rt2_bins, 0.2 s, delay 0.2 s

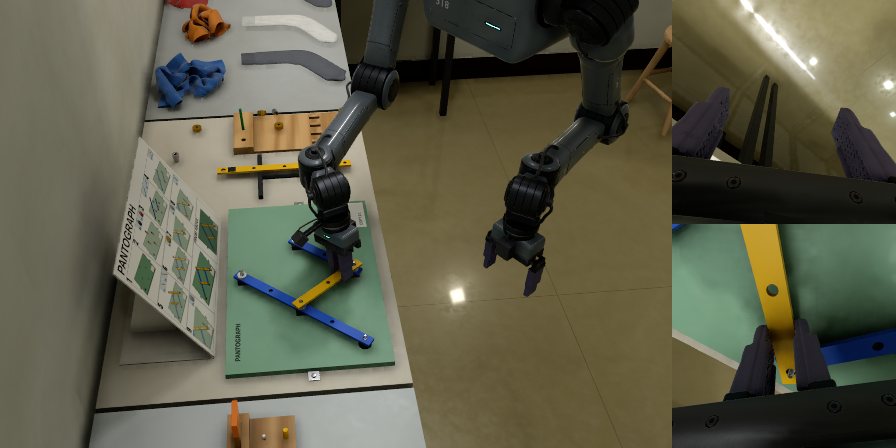R 445 21 51, 0 18 -98, 7 -98 -18, 21. L 242 308 128, 0 0 -100, 0 100 0, 94. Base. Camera 1185 871 1220, -48 -56 -67, -76 65 0

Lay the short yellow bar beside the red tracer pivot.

0 128 128 128 128 128 128 255 128 128 128 128 128 128 0 128 128 128
